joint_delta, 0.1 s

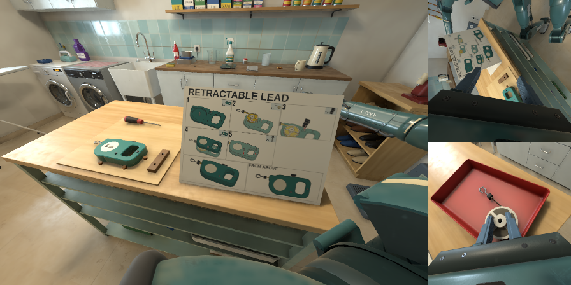R joints 87 86 -95 76 -59 45 -43, 522 -554 38, 67 24 -70, 33 -94 -1, 27. L joints 88 66 -49 103 -43 96 -131, 366 219 283, -9 -73 -68, 6 68 -73, 80. Torso joints 305. Base. Camera 109 -33 395, 73 -30 -62, -38 -93 0

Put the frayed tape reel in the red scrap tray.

R499500499500501498499519 B500500500
